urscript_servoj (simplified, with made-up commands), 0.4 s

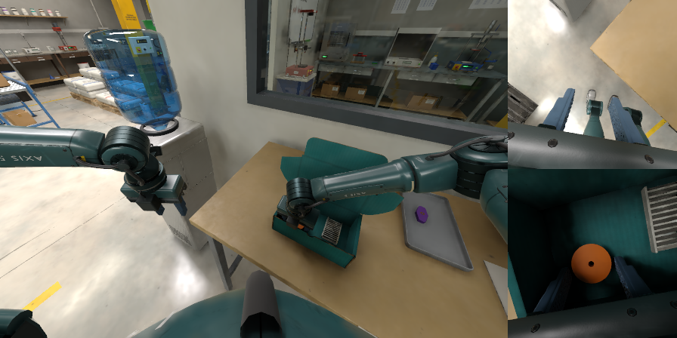R joints 90 29 -117 109 -114 72 -62, 435 -129 23, 23 -14 -96, -51 -86 1, 62. L joints 120 57 -123 129 -90 72 -111, 375 223 162, 14 1 -99, 0 -100 -1, 50. Torso joints 447. Base. Head 2 40. Camera 114 2 525, 77 2 -64, 3 -100 0
right: servoj([1.5778, 0.5039, -2.0458, 1.9014, -1.9948, 1.2499, -1.0760])
right: rq_move(111)
left: servoj([2.1023, 0.9905, -2.1542, 2.2586, -1.5643, 1.2533, -1.9345])
left: rq_move(139)
set_torso([0.447])
set_base([0.000, 0.000, 0.0000])
set_head([0.0285, 0.6975])

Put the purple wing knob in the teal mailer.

right: servoj([1.6060, 0.5154, -2.0294, 1.9236, -1.9663, 1.2704, -1.0849])
right: rq_move(109)
left: servoj([2.1028, 0.9912, -2.1544, 2.2597, -1.5649, 1.2534, -1.9339])
set_base([0.000, 0.000, -0.0004])
set_head([0.0287, 0.6964])
